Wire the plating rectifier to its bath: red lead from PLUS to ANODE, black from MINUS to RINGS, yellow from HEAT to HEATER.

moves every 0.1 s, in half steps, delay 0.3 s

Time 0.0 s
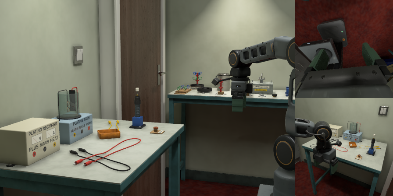C509 R591571613500600501535499594094e622513534

hold
B502500496
B508500485
B516500469
B524499454
R501500502 B530498442
B534498434
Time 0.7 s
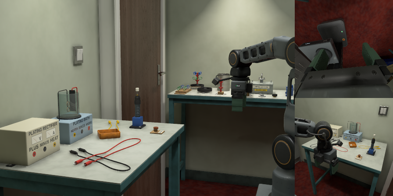C509 R592571615500600501538499593094e621513534

B537498431
B538497429
B537497430
B534498437
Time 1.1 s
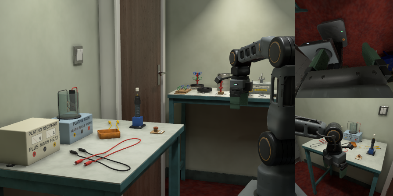C509 R595571627500600501554499584094e610513542

B530498447
B524499456
B517499469
B509499484
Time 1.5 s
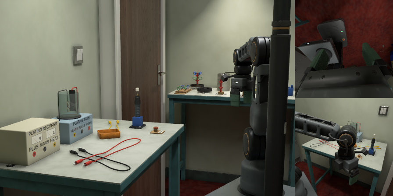C509 R601571640500600501570499571094e598513554

R499500498 B504500498
B507500514
R498500501 B514500530
B522500545
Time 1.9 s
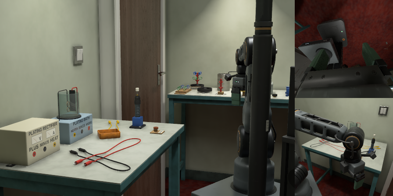C509 R604571645500600501576499565094e593513561

R498500501 B527501557
B532502567
R497500499 B535502572
B536502573
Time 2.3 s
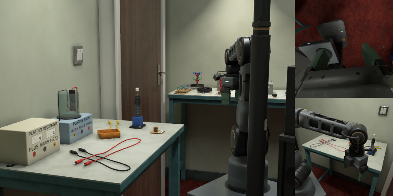C509 R591571650500600501569499572094e589513564

B535502572
B532502568
B528502558
B523501546
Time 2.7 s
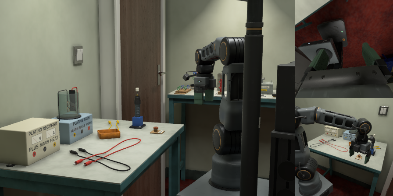C509 R559571655500600501552499585094e577513571

B516501531
R503500501 B508501516
hold
hold
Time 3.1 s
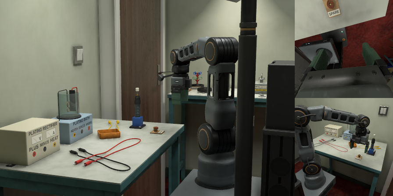C509 R535571655500600501538499593094e565513575

hold
hold
hold
R498500496500500500460 B500500500
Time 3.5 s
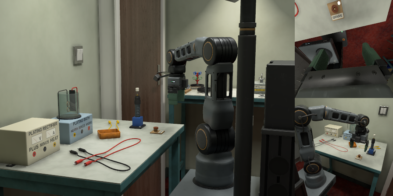C509 R533571654500600501536499593094e563513575

R487502484501496502460
R474506466501490502460
R455508442502484504460
R441510425501478506460
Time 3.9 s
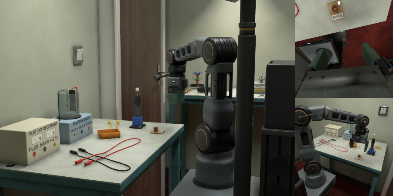C509 R533571654500600501536499593094e563513575

R434512415500472509460
R430514412500466509460
R430514408501464511464
R430514408499462512500
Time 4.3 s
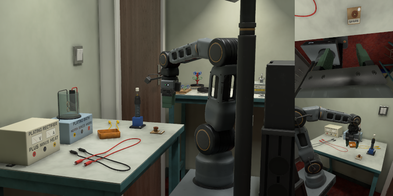C509 R522573641496600502523499597060e568514569

R431514410497460513500
R429514410497458513500
R429512410496458513500
R429512410495458512500
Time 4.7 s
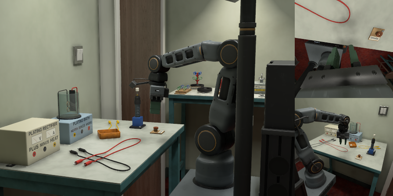C509 R506577621488599500495499600024e575515567

R431514410495456512500
R431514410493456513500
R431514410490458512500
R431514410492458511500
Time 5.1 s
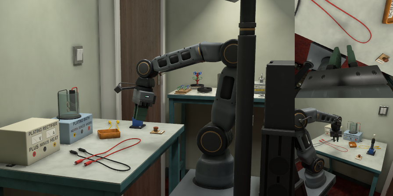C509 R490580602481598494464499593020e577515572

R430514408491458509500
R430516408491460509500
R430518408491464509500
R431516405490466507500
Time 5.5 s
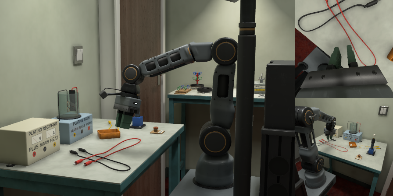C509 R475583582477596482437499577020e569513578

R432518411491470505500
R438518419493474504500
R454518441495482503500
R469514462496490505500
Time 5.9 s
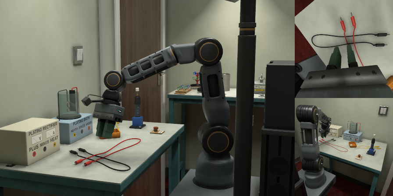C509 R459586562479593470419500558020e553513579

R485508483497496504500
R495502496
hold
hold
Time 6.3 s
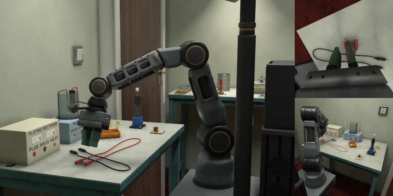C509 R451590551481592465412500548020e540516577

R499520503
R498540505
R496554506
R498556505
R499548503
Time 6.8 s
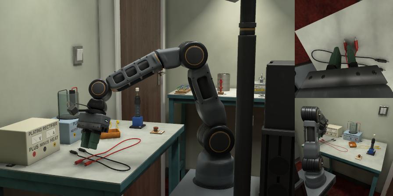C509 R450593551481592465412500548020e539516576

R499532503
R501514502
R500506500
R500506500499500498481
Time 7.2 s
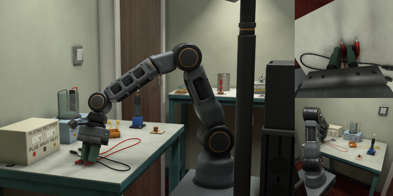C509 R450604552481592465412500548020e534518576

hold
hold
hold
hold
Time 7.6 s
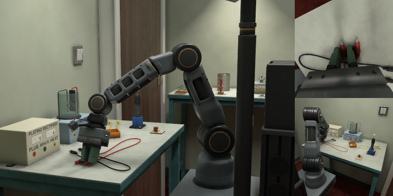C509 R450604552480592465412500548019e534518576

hold
hold
hold
hold
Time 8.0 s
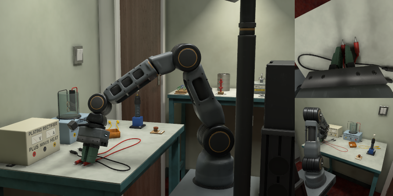C509 R449604552480591465412499548011e533518576

hold
R504506498501500497510
R504506498501500497506
hold
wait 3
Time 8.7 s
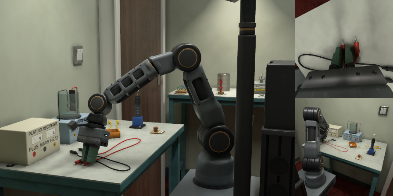C509 R449604552480592465413499548011e533518576

R500506500
R501506502
R501506502500498500484
hold
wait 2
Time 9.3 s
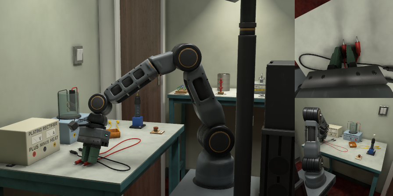C509 R450604552481592465412500548016e534518576

hold
R503506501
hold
hold
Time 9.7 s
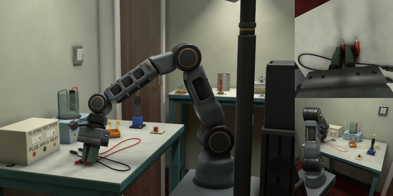C509 R450604552480592465412499548011e534518576

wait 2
R500488500499504498500
R496472500499510498500
R480460497500528500500
R468462494500544500500
R461470495502554499500
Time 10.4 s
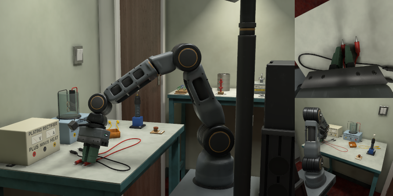C509 R450604552481592465413500549011e534518576

R457480495500560500500
R457490495501562502500
R460494496501560502500
R460496496500560500500
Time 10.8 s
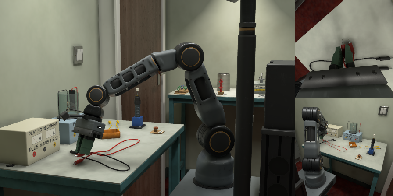C509 R444596552472592472430500572011e535517575

R459498494500562500500
R457500495500562500500
R457500495501560502500
R455502496501556502500
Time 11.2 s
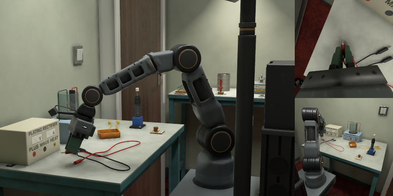C509 R434594551462592488469500595011e531519573

R454506494500550500500
R463514499500534500500
R474522502
R487516505498504501500
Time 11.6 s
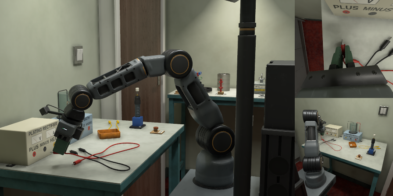C509 R425594550460592506513500599011e523524568

hold
hold
hold
R489498505
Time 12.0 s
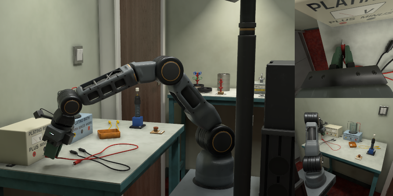C509 R419598550462592511528500596011e516528566

R480498513
R472500516
R472500515
R477500512
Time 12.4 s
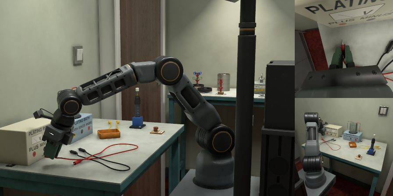C509 R418597551462592511529500596011e516529566

R483500506
R487498505501500502500
R488500504
R487500505
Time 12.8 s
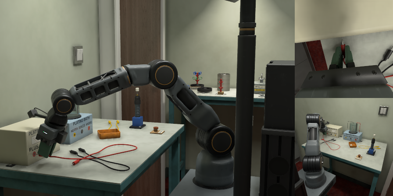C509 R412597554462592511529500596011e512532567

R482498505501500502500
R482498505
R484498504500500504500
R482498505501500506500
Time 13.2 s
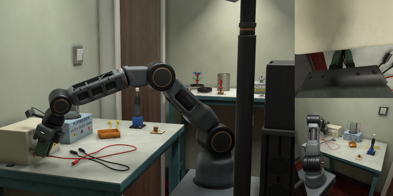C509 R410597555462592512529500596011e510534567

R482496505
R484496504
R482496505
R481496503
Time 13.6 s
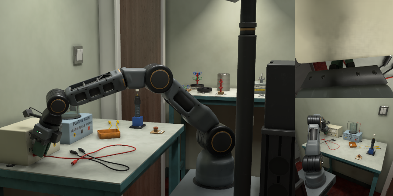C509 R408598556461591512529499596011e508535567

hold
R480496506
hold
R484496504
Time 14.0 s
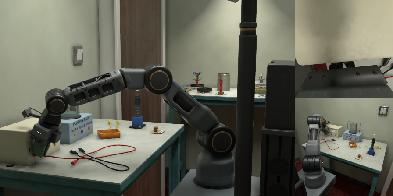C509 R408598556463592513529499596011e507536567

R492498502500500504500
R502498499499498503500
R504498498
R504498498500500500500
hold
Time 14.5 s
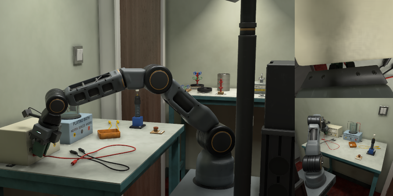C509 R407598556462592512529499596011e508536567

hold
R504498498500500500510
hold
hold
hold
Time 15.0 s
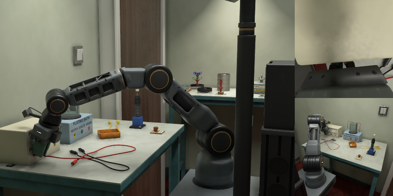C509 R407598556462592512529500596011e508535567

R502498499
hold
hold
hold
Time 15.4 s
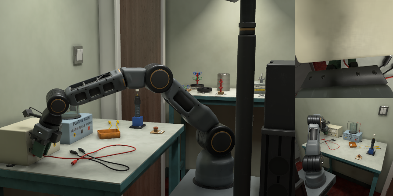C509 R408597556461591512529500596021e508535567

R510482497
R520464494500496500500
R534454496500480500500
R540456500499462498500
R546462506499448498500
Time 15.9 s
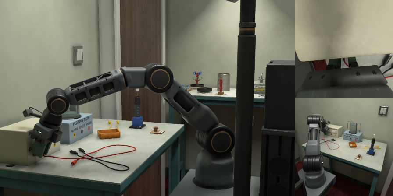C509 R409596555462592512529500596021e509534567

R547472508500440500500
R546480510500440500500
R544482511499440498500
R542484512499438498500
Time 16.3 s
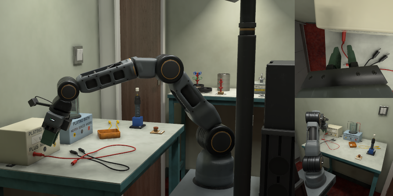C509 R417587555460592502504500600021e519526570

R544484511499438498500
R545484513500438500500
R548484514500438500500
R550484515500442500500
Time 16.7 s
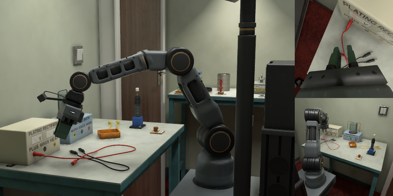C509 R427583557464592484459500591021e528521575

R549484517500448500500
R541488515499462498500
R530492510499474498500
R516496505
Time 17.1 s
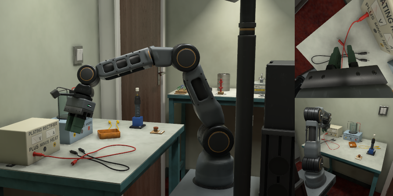C509 R437579560474592470423499564021e534518578

R504498503500496500500
hold
hold
R494514492500492500500
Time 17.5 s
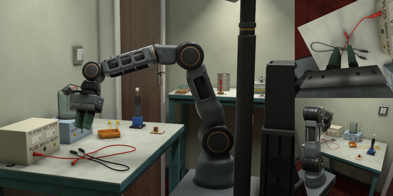C509 R444577562481592465412500547021e537517579

R485530483500484500500
R476542476500472500500
R475546473500464500500
R478542475500470500500
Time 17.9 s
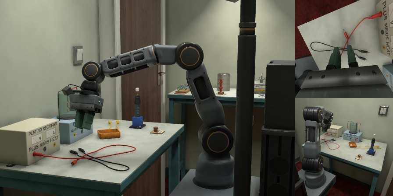C509 R444578561482592464410500544021e536517579

R484532481500480500500
R491514491
hold
hold
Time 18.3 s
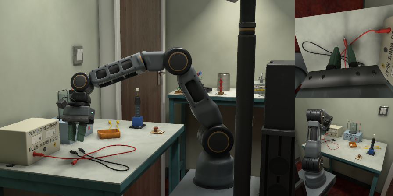C509 R438588556491592461403500523021e525522577

hold
hold
R500500500500500500513
hold
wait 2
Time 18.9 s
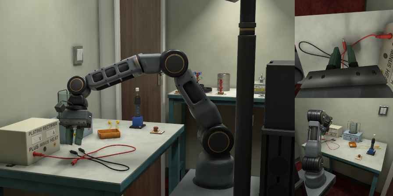C509 R437589555492592461402500519021e523523577

hold
hold
R501510502
R501530502
R501548502
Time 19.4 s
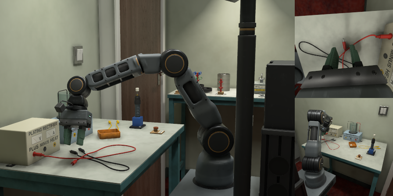C509 R437589555492592461402500519034e523523577

R500560500
R500554500
R500542500500498500500
R503522501
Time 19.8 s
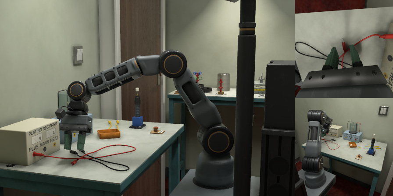C509 R437595555493592461402500519034e522524577

R503510501
hold
hold
R501506502499500498466
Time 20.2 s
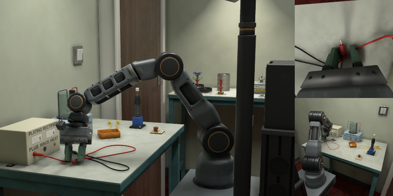C509 R437604555492592461402500518034e519525577

hold
hold
hold
hold
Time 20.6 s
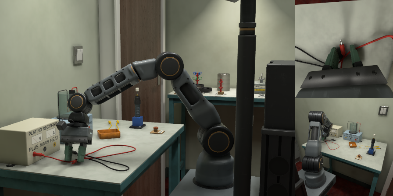C509 R437604555492592461402499518034e519525577

hold
R506506499
hold
hold
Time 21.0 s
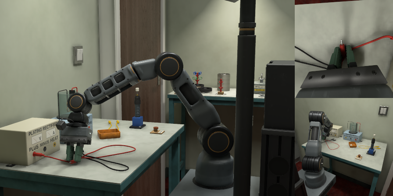C509 R437604555491591461402499518014e519525577

hold
R506506499501500497523
hold
hold
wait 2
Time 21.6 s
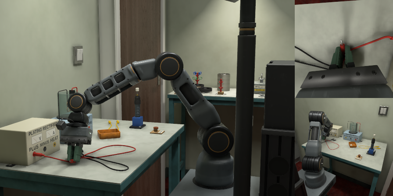C509 R437604555491592461402499518011e519525577

hold
hold
hold
hold
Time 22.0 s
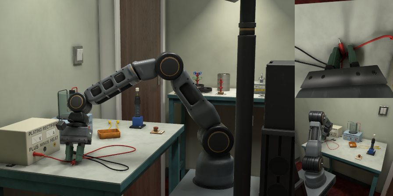C509 R437604555491592461402499518029e519525577

hold
R502488499499500498496
R502470499
R500448500
R500438500
